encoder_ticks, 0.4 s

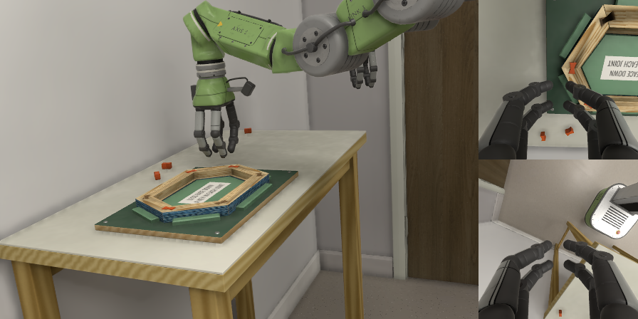R joints 55 -29 88 50 127 138 -45, 300 -510 111, 0 0 -100, -47 88 0, 17, tips 18 -17 147, 18 16 147, -18 16 146, -18 -17 147. L joints -21 -13 65 53 49 -134 -19, 475 49 62, 0 0 -100, -1 100 0, 19, tips 18 18 148, 18 -16 146, -18 -16 146, -18 17 147. Torso joints 782. Base. Camera -62 1024 326, 44 -86 -25, -90 -43 -9
2672,1713,3046,2614,3498,3618,1531,17,18,-17,147,18,16,147,-18,16,146,-18,-17,147,1813,1903,2783,2655,2609,529,1829,19,18,18,148,18,-16,146,-18,-16,146,-18,17,147,782,0,0,2048

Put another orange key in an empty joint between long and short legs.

2673,1712,3045,2615,3499,3618,1531,17,18,-17,147,18,16,147,-18,17,147,-18,-17,147,1825,2221,2587,2464,2529,655,1798,16,18,16,146,18,-16,146,-18,-16,147,-18,16,147,782,0,0,2048
